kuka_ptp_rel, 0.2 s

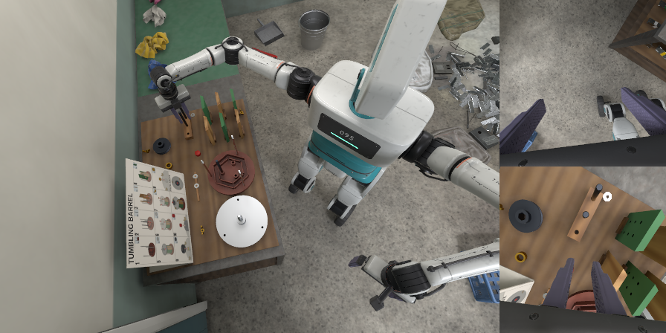R joints 103 90 -94 75 -92 99 -85, 351 -646 205, 0 1 -100, -94 34 0, 30. L joints -34 131 32 107 120 -72 36, 428 311 241, 0 0 -100, 0 -100 0, 128. Torso joints 389. Base. Camera 619 81 1163, -25 -32 -91, -63 77 -10

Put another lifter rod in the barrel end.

R: PTP_REL {A1 -1.20, A2 -1.83, A3 0.83, A4 -10.78, A5 -1.49, A6 -0.66, A7 -7.37}
R: GRIP(32.9)
L: PTP_REL {A1 -0.06, A2 0.01, A3 0.00, A4 -0.06, A5 0.01, A6 0.01, A7 -0.05}
